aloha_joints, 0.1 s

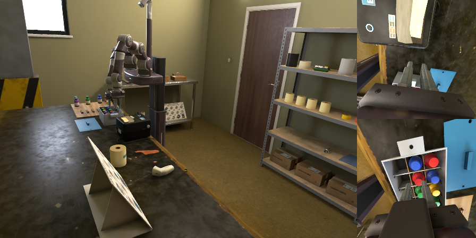R joints -51 45 47 58 1 29 -38, 340 156 1012, 0 2 -100, 100 -4 0, 28. L joints 35 39 18 107 -1 16 -125, 358 396 1081, 0 0 -100, 100 -1 0, 22. Torso joints 954. Base. Camera 833 2115 1622, -48 -81 -33, -87 49 5
[0.603, 0.681, 0.321, 1.861, -0.011, 0.278, -2.176, 0.24, -0.882, 0.780, 0.812, 1.018, 0.020, 0.512, -0.665, 0.29, 0.954, 0.000, 0.000, 0.000]

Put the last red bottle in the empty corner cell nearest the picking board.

[0.604, 0.682, 0.320, 1.860, -0.013, 0.278, -2.176, 0.24, -0.814, 0.641, 0.924, 1.170, 0.012, 0.397, -0.736, 0.48, 0.954, 0.000, 0.000, 0.000]
